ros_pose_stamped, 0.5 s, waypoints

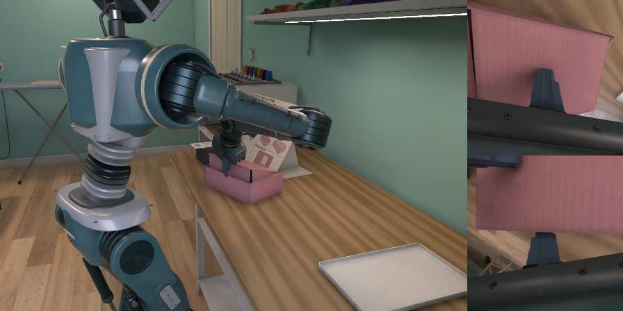R 384 -3 97, 24 41 -88, 7 -91 -40, 0. L 479 24 110, -1 -42 -91, -4 -91 42, 0. Base. Camera -436 -874 530, 67 68 -31, 72 -70 1
right_pose: {position: {x: 0.3835, y: -0.0031, z: 0.0972}, orientation: {x: -0.970, y: -0.011, z: -0.124, w: 0.209}}
right_gripper: {position: 0.0000}
left_pose: {position: {x: 0.4786, y: 0.0241, z: 0.1100}, orientation: {x: 0.976, y: -0.021, z: 0.000, w: 0.215}}
left_gripper: {position: 0.0000}
base: {forward: 0.0000, left: 0.0000, turn_left: 0.000}

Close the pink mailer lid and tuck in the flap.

right_pose: {position: {x: 0.3753, y: -0.0067, z: 0.1007}, orientation: {x: -0.970, y: -0.011, z: -0.128, w: 0.206}}
right_gripper: {position: 0.0004}
left_pose: {position: {x: 0.4757, y: 0.0252, z: 0.1020}, orientation: {x: 0.977, y: -0.021, z: -0.001, w: 0.213}}
base: {forward: 0.0001, left: 0.0000, turn_left: 0.000}
